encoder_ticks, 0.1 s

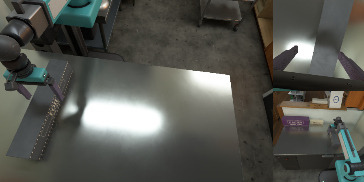R joints 88 101 69 1 -94 -2, 78 -609 121, 2 -12 -99, -100 -7 -1, 128. Torso joints 618. Camera 488 -857 778, -4 45 -89, 99 14 2
3045,3194,69,2055,979,2028,128,618

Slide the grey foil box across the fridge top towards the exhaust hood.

3073,3188,77,2051,990,2039,128,618
